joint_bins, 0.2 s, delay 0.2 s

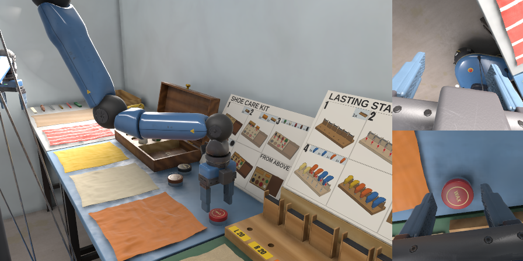R joints 96 19 74 0 -94 40, 35 -685 54, 0 0 -100, 71 -71 0, 67. L joints 16 19 95 0 -114 -16, 518 339 167, 0 0 -100, 0 -100 0, 94. Torso joints 722. Base. Camera -808 -805 548, 93 20 -31, 21 -98 0

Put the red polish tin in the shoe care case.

128 129 121 128 134 128 181 128 128 129 128 128 128 255 128 128 128 128
